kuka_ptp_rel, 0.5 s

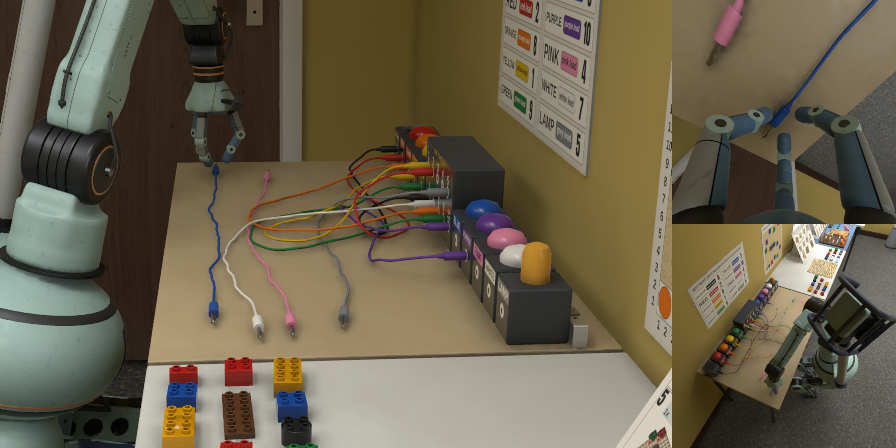R joints -47 7 111 -16 53 -110, 319 293 776, 3 -3 -100, -97 24 -4, 31, tips 0 -24 147, 20 11 147, -20 12 146. Torso joints 26. Base. Camera -372 -1710 1292, 41 86 -29, 90 -43 1

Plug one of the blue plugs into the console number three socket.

PTP_REL {A1 0.47, A2 1.89, A3 1.62, A4 -0.44, A5 -3.58, A6 0.31}
GRIP(31.6)
